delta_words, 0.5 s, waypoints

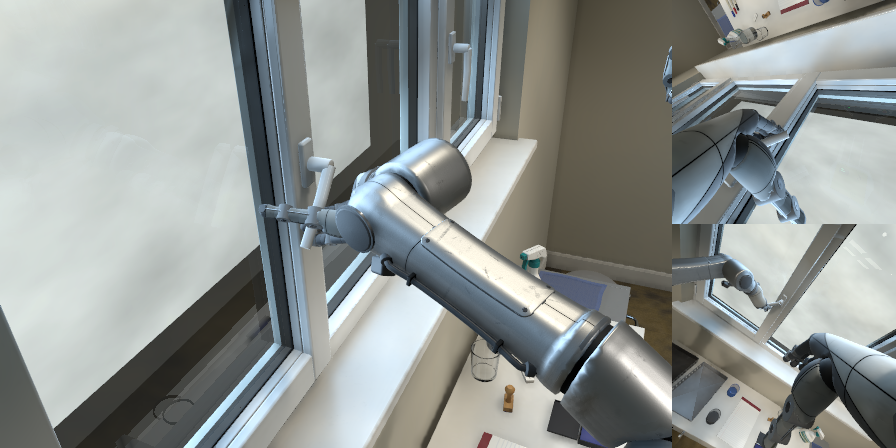R 439 240 663, 0 100 -1, -89 0 46, 104, tips 9 -10 133, 25 112 135, 7 113 135, -11 113 131. L -83 390 683, -94 17 30, -34 -63 -70, 104, tips 9 10 133, 27 -117 133, 7 -110 136, -11 -113 131. Camera 1967, -3 50 87, 100 6 0

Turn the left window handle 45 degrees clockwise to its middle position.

R left 4 near 2 tipaway 0 L left 15 up 18 near 11 ccw 1 tipleft 3 close 11t500500500i495529506m500501499r500510503
